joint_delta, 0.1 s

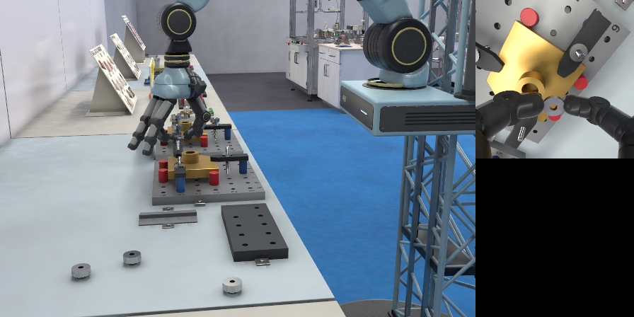R joints -9 27 4 118 -3 34 -20, 612 123 118, 1 1 -100, 82 57 1, 20, tips 0 -24 157, 30 103 172, 0 19 160, -30 108 170. Torso joints 538. Base. Camera 522 1415 427, -4 -96 -27, -100 4 -1

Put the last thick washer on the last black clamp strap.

R521501454500534503579485t500502499i500498501m500495498r500503498 B500500500
